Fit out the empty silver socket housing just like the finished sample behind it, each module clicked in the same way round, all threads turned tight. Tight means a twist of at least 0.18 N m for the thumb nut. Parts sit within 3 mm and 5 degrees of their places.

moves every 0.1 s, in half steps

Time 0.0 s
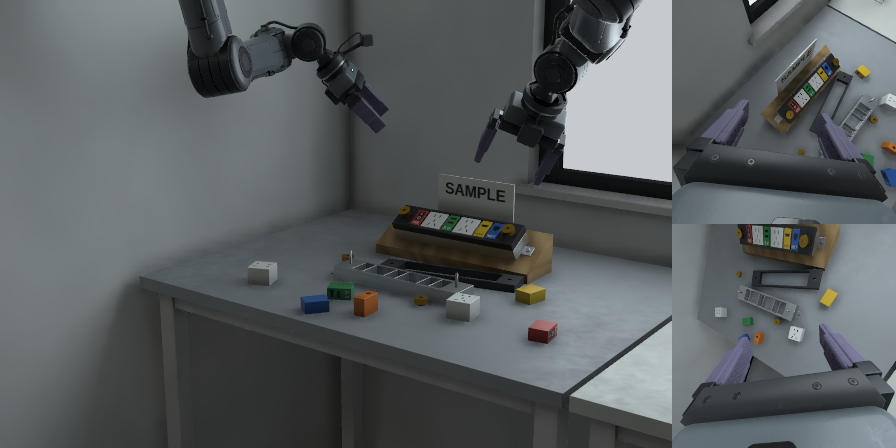C515 R570583663474583550593536490094e581502558 L524579763568573504490515402094e450543692

hold
B503496496
B511485487
B520473475
B526464468
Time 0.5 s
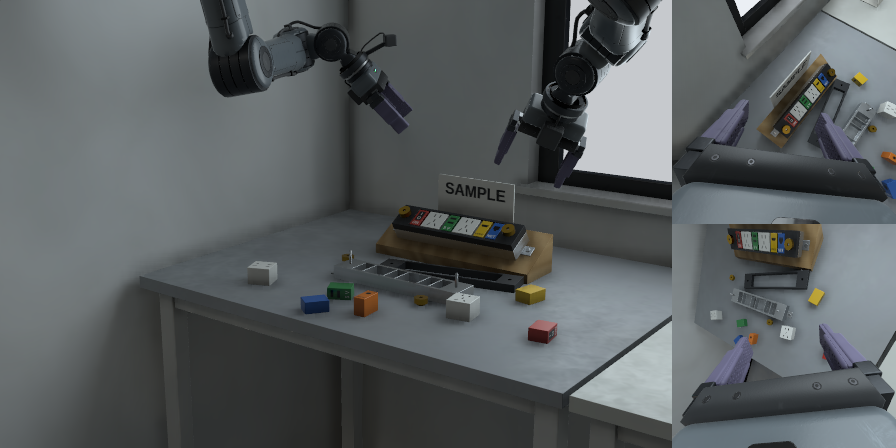C515 R581583658476583551592536485094e585503554 L540578760568573501485516402094e459543693

B527463467
B523469472
B514482483
hold
hold
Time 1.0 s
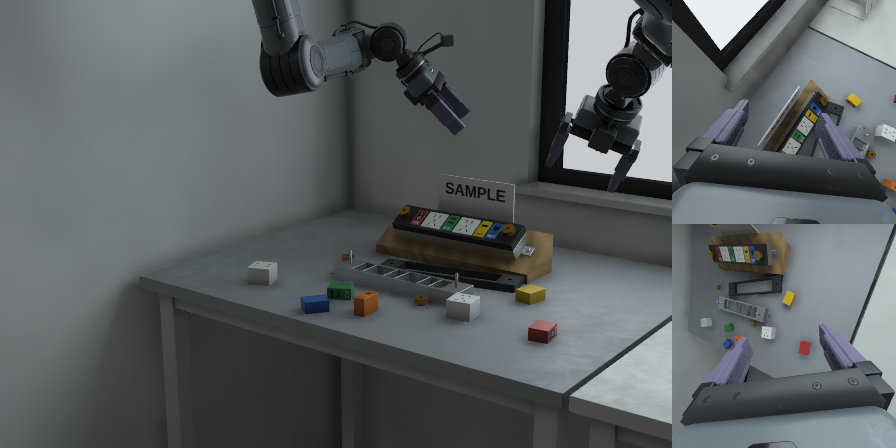C515 R597583649480583552591536478094e594502544 L563579754568573496478515404094e480543693

hold
hold
hold
hold
hold
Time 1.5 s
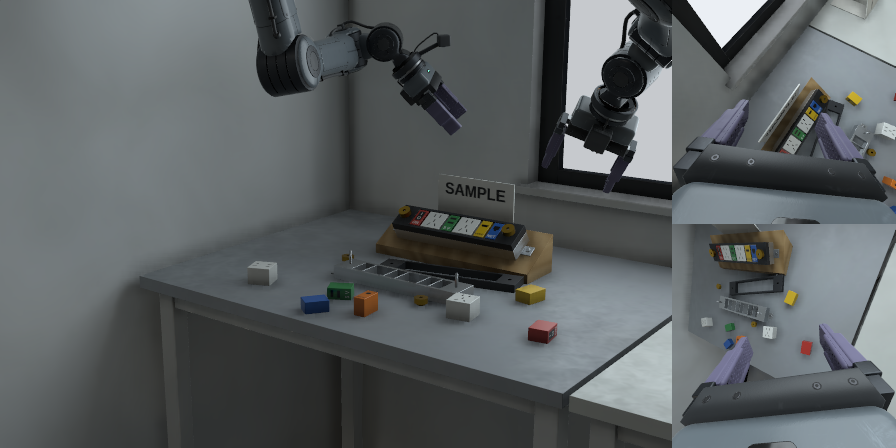C515 R596583649480583552591536479094e594502544 L562579754568573496478516404094e479543693

R500502500498502501500
R501506497497508506500
R500512496494514513500
R499518491490522518500
R498524489485532523500e498512508
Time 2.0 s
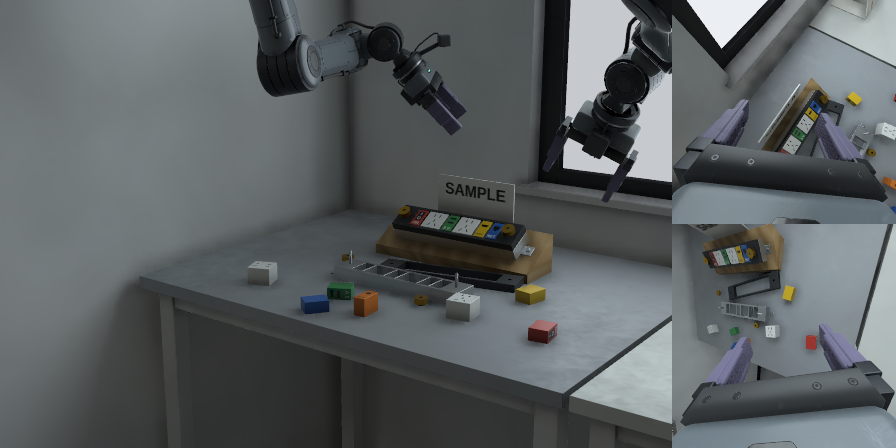C515 R596587648478584550582544464094e593504545 L562579754568573496478516404094e479543693

R499532487482538529500e499512510
R498536485480544533500e499516514
R494536485476548538500e498520515
R490538483472552540500e497524518
R490540483471556541500e497522518
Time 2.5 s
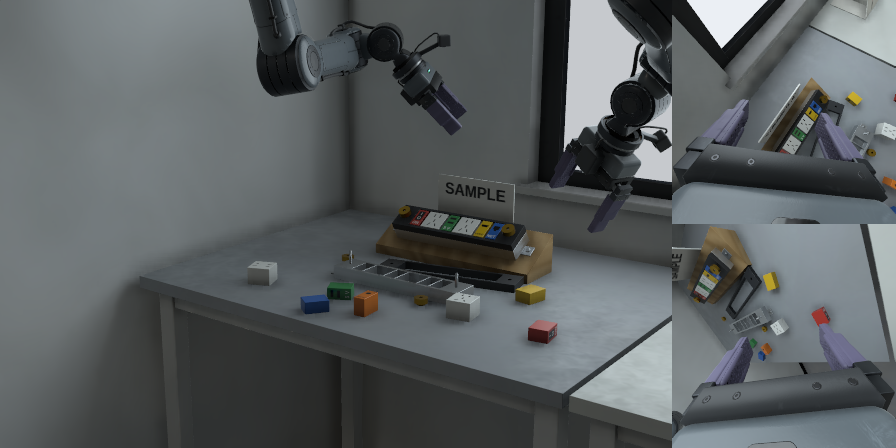C515 R594597644470585543539552424094e592509549 L562579754568573496478516404094e479543693

R487540482468556540500e498522520
R484536484467556538500e499522522
R483534487466554536500e499522522
R483530487468552535500e499520522
R484526489468548533500e499518522
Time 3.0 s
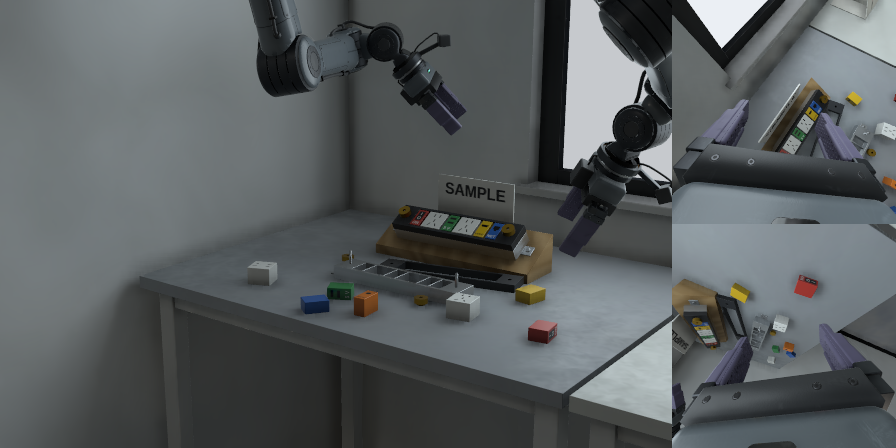C515 R590606640459585535478528406094e592515554 L562578754568573496478516404094e479543693

R484524489471542529500e501516521
R485520490474536522500e500512516
R487514494478528518500e499510514
R490510494483520515500e500508512
R495506496489514509500
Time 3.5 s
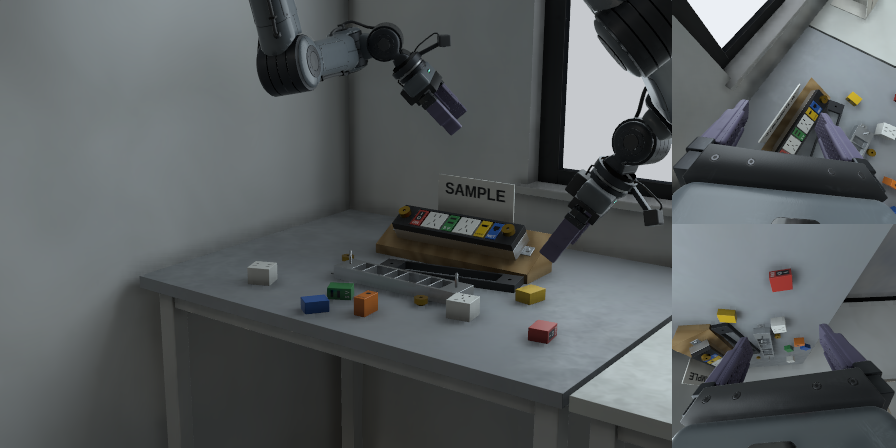C515 R587610638452583529449502414094e592518559 L562579754568573496478515404094e479543693

R497502499495506503500
hold
hold
hold
R502502499
R500510500e500508500 L500510500e500510500
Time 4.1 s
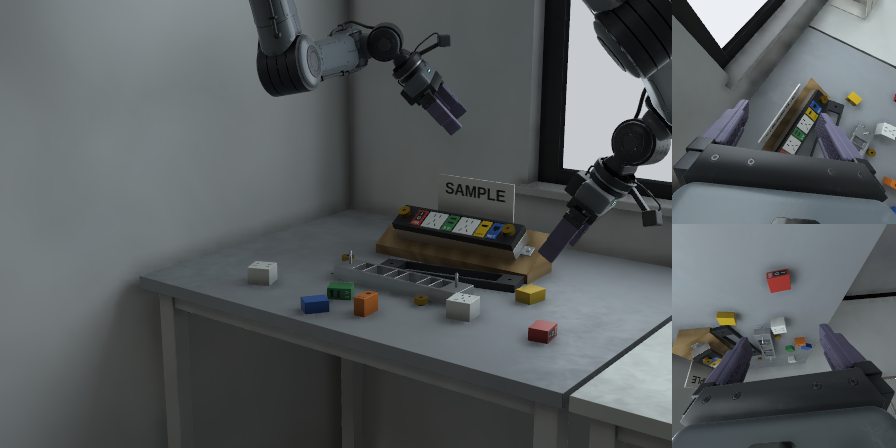C515 R586611637452583529448500414094e592519559 L562579754568573496478516404094e479543693

R500524500e500524500 L500526500e500526500
R500538500e500538500 L499540498e499538498
R500550500e499544503 L500548500e496542498
R500550500e499544505 L500550500e496542498
R498542501e498542501 L500544500e499540498
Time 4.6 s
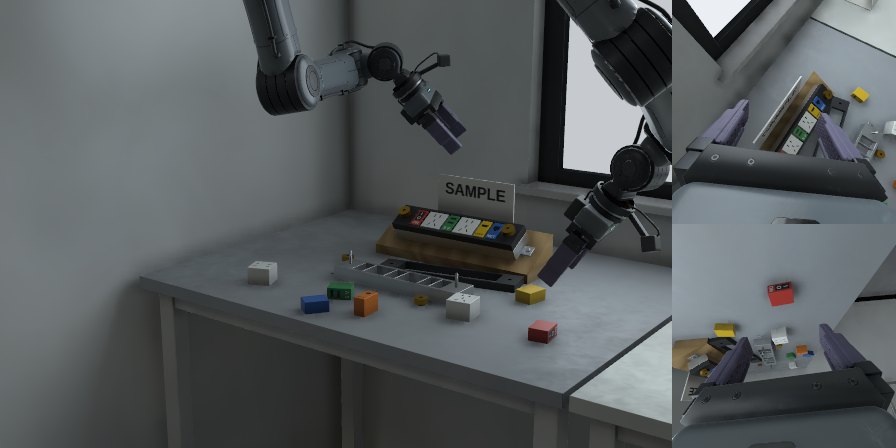C515 R587622638452583529448500414094e591529560 L562590754568573496478515404094e479552692

R499538498e500540500 L500538500e500540500
R499538498e502538499 L500536500e500540500
R500532500e502536496 L500530500e504540502
R500516500e502524496 L500516500e506528503
hold
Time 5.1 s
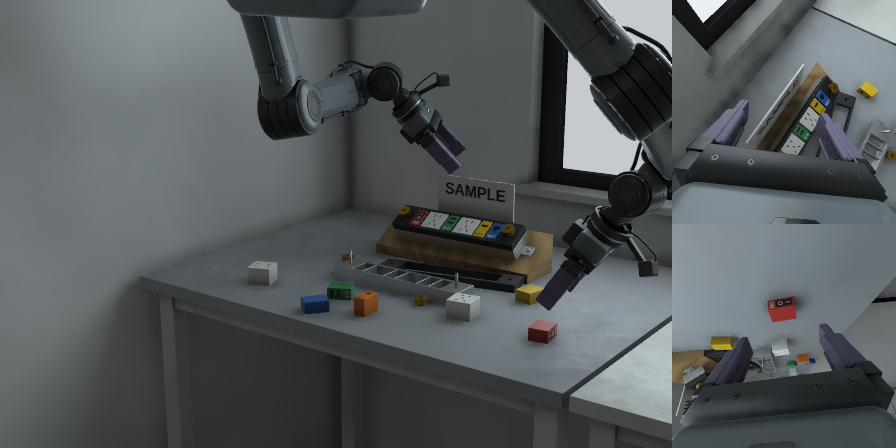C515 R586630638452583529448500414094e592538559 L562598754568573496478516404094e480562693

hold
hold
hold
R500520500500502500467
R497540499
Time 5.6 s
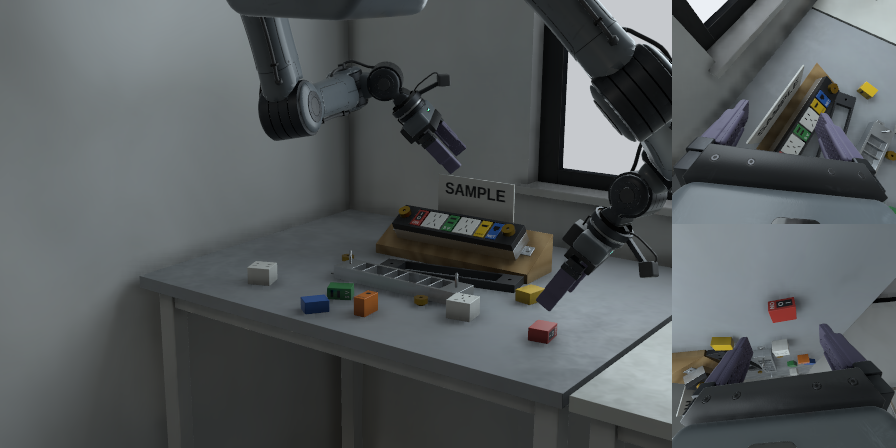C515 R587632637453583529448500415094e591539560 L562598754568573496478516404094e480562693

R495552499
R500554500
R500552500498502501500
R500546500500502500460
R500530500500500500471
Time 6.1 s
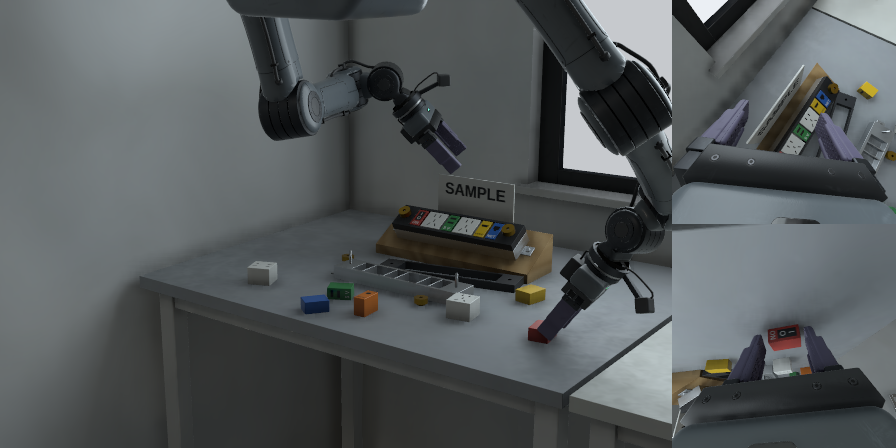C515 R586644637452583529447499415055e589544566 L562598754568573496478516404094e480562693

R500512500
hold
R502508499
hold
hold
R493482509496490493500
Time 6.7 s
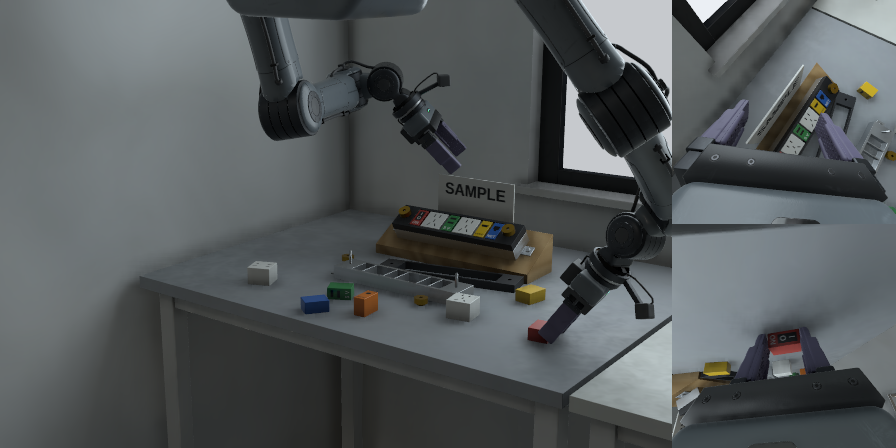C515 R586646637452583529448499415044e589545567 L562598754568573496478515404094e480562693

R482458517492478486500
R468448533492460479500
R458452543492444475500
R454462553492438470500e534506568
R455472554495438468500e543498584
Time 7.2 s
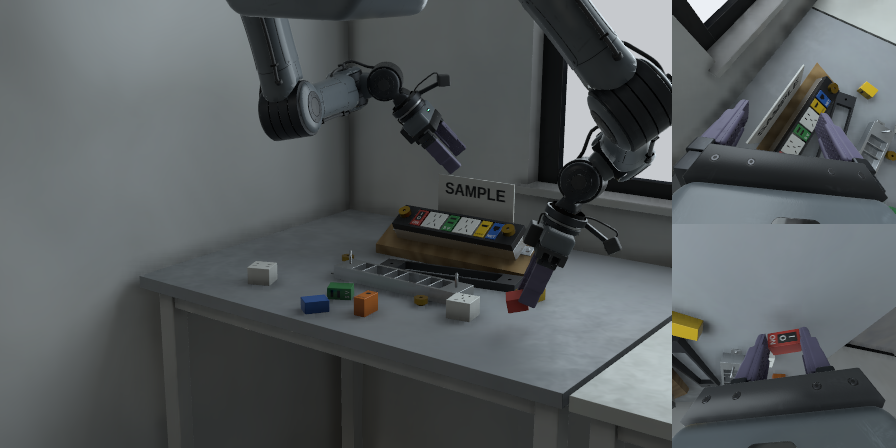C515 R576634648466594504491500400044e595544575 L562598754568573496478516404094e480562693

R457476553500440468500e544492590
R458480555502440468500e536490597
R459484557506440471500e527490600
R457486558509438472500e517492599
R456488559513438471500e506496589
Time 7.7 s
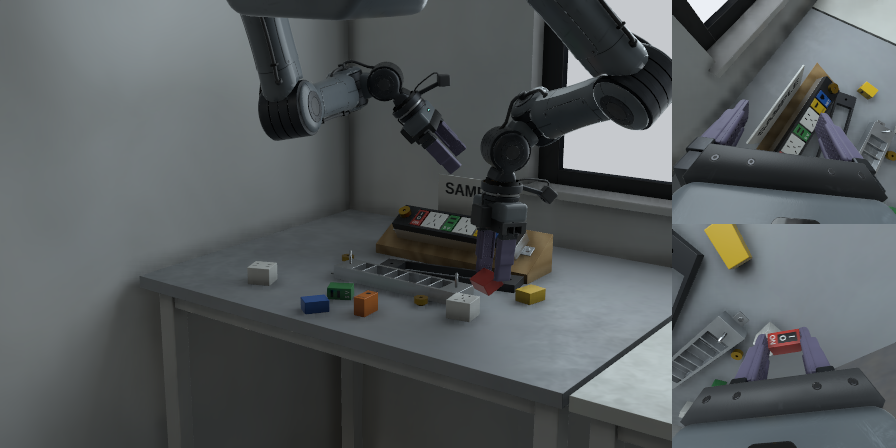C515 R564629664495600498548500412044e603542601 L562598754568573496478516404094e480562693

R455488561517440474500e493500574
R455490561521440476500
R453490562523440480500e486506536
R450490565527440482500
R449492567528440484500 L500500500
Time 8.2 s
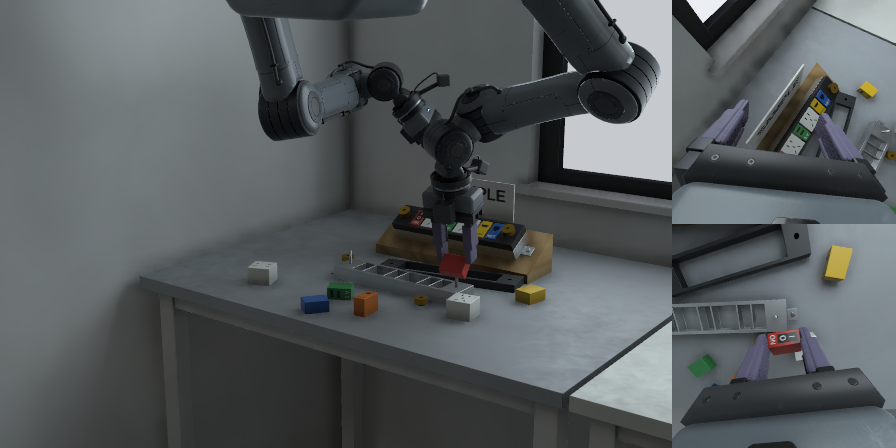C515 R551627681511597522588500453044e601542616 L562598754568573496478515404094e480562693

R449492567530440487500
R445492568533438492500
R444494566533438497500
R445496565533438501500
R444496566533438504500e498470548
